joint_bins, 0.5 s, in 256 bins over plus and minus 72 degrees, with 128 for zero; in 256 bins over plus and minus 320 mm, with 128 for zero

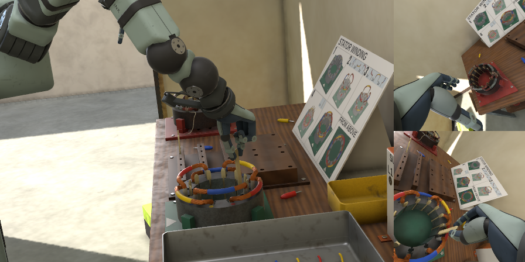R joints 149 45 -45 101 -36 -19 -70, 398 -485 161, 0 2 -100, 91 42 1, 1, tips 12 29 105, 13 49 105, 5 36 61, -8 34 54. L joints 168 -12 -20 139 -23 4 -7, 424 234 298, 1 0 -100, -100 0 -1, 81, tips 13 10 103, 18 -89 104, 3 -89 105, -11 -90 102. Torso joints 783. Base. Camera -48 -1507 574, 32 89 -31, 92 -37 -10

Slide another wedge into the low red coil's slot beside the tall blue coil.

128 128 128 129 128 128 128 0 128 128 128 128 128 128 128 128 128 128 128 128 128 128 128 128 128 128 128 255 128 128 128 128 128 128 128 128 128 128 128 128 128 128 128 128
